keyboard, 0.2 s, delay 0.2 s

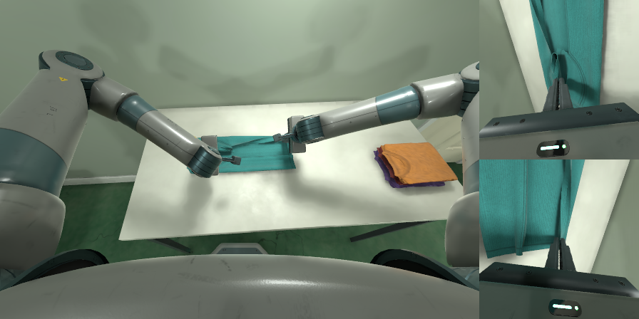R 199 608 492, -3 84 54, -5 -54 84, 4. L -103 591 419, -5 75 66, 4 67 -74, 3. Base. Head 0 57. Camera 638, 0 84 54, 100 0 0

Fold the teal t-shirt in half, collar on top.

R> f1 i1 x4 L> f4 s1 i1 z3
